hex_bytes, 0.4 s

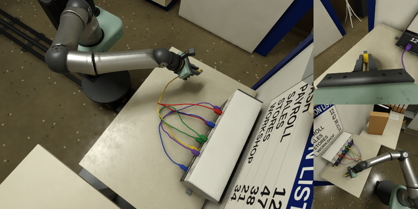R 207 689 461, 77 62 16, 19 1 -98, 15. Base. Camera 1569, 3 92 39, 100 -3 0

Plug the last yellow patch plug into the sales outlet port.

958AA278F541807A2EFFF800800800
